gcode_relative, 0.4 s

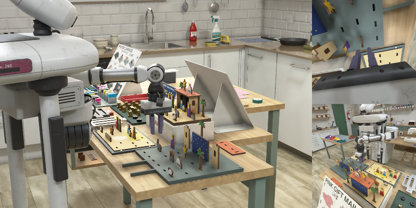R 654 124 940, 0 0 -100, -97 24 0, 20. Base. Camera -355 -1253 1483, 57 78 -25, 81 -59 -1

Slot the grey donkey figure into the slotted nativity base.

G91 G1 X-0.7 Y-12.6 Z-13.6
